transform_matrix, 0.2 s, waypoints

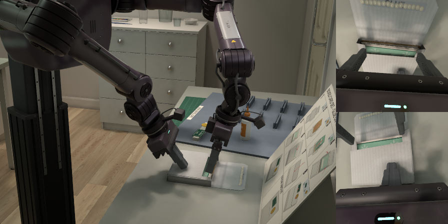R 432 100 38, 39 40 -83, 45 -87 -20, 0. L 486 167 48, -21 -11 -97, 47 -88 0, 110. Base. Camera 1105 -743 600, -61 71 -36, 75 66 2
right matrix: 0.800 0.454 0.392 0.432 0.297 -0.867 0.399 0.100 0.521 -0.203 -0.829 0.038; gripper: 0.000
left matrix: 0.855 0.473 -0.214 0.486 0.460 -0.881 -0.113 0.167 -0.242 -0.002 -0.970 0.048; gripper: 0.110
base: 0.000 0.000 0.000

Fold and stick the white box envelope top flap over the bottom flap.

right matrix: 0.803 0.454 0.385 0.432 0.302 -0.868 0.393 0.099 0.513 -0.199 -0.835 0.030
left matrix: 0.780 0.594 -0.197 0.499 0.585 -0.804 -0.107 0.171 -0.222 -0.031 -0.975 0.058; gripper: 0.103
